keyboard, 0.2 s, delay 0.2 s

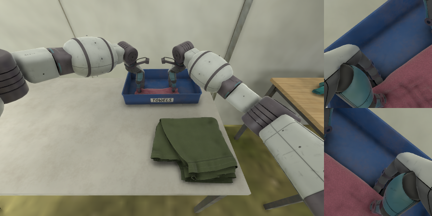R 69 513 675, 1 95 -31, -13 31 94, 17, tips 21 39 154, 30 77 154, 6 77 154. L -137 514 669, 1 95 -32, -8 -31 -95, 21, tips 21 -37 153, 30 -78 154, 6 -78 154. Base. Head 0 46. Camera 545, 0 72 70, 100 0 0

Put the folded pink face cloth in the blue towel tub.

R> a1 w4 i1 z8 thumb 0 -2 0 index 0 2 0 middle 0 2 0 L> r1 w4 i1 z11 thumb 0 2 0 index 0 -2 0 middle 0 -2 0
